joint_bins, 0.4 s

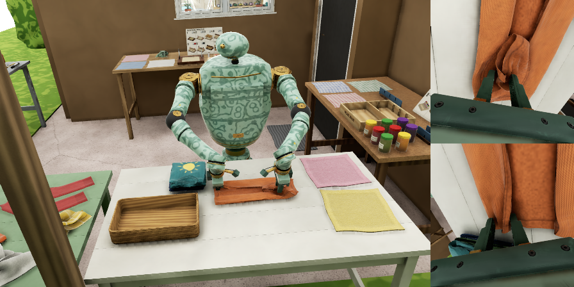R joints 87 18 -105 60 143 -108 -15, 488 -142 825, -46 1 -89, 89 -1 -46, 28. L joints 84 9 -92 43 129 -111 -20, 563 129 839, -29 0 -96, -96 0 29, 28. Torso joints 304. Base. Camera 1748 -192 1736, -88 3 -48, 7 100 -5

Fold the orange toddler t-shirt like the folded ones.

128 117 130 106 129 120 121 65 130 126 130 123 117 138 119 64 128 128 128 128
